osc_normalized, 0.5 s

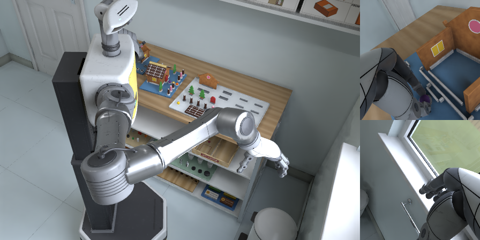R 543 -443 496, 0 0 -100, 100 0 0, 104, tips 9 -10 133, 25 112 135, 7 113 135, -11 113 131. L 15 846 28, 15 14 -98, 70 -71 0, 5, tips 16 -33 134, 17 -62 136, 7 -48 72, -11 -45 64. Base. Camera 251 -1039 1265, 5 72 -69, 100 -3 4

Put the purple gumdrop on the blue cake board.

[0.000, 0.000, 0.000, 0.000, 0.000, 0.000, -1.00, 0.000, 0.000, 0.000, 0.000, 0.000, 0.000, 0.000, 0.000, 0.000, 0.000, 0.000, 0.000, -0.003, 0.002, 0.005, 0.000, 0.000, 0.000, 0.84, 0.011, 0.056, 0.012, -0.005, -0.050, 0.013, 0.000, 0.000, 0.000, 0.000, 0.000, 0.008, 0.000, 0.000, 0.000]
